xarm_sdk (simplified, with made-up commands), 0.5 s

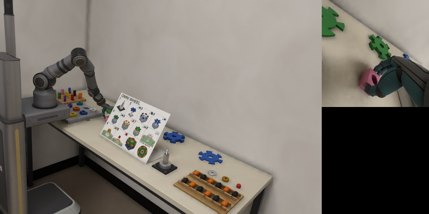R 447 -138 835, 0 0 -100, 81 -59 0, 31, tips 13 19 104, 18 62 105, 3 63 105. Base. Camera -736 -1536 1597, 74 59 -33, 65 -75 13
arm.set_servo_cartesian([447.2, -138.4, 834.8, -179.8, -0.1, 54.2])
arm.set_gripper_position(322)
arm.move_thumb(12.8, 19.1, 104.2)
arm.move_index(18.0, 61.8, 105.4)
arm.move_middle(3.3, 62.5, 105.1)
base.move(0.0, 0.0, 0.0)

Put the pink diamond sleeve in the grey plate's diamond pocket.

arm.set_servo_cartesian([454.1, -82.3, 891.5, -180.0, -0.1, 77.6])
arm.set_gripper_position(162)
arm.move_thumb(14.7, 39.5, 98.4)
arm.move_index(16.8, 46.7, 101.3)
arm.move_middle(3.3, 53.5, 103.1)
base.move(0.1, 0.2, 0.0)
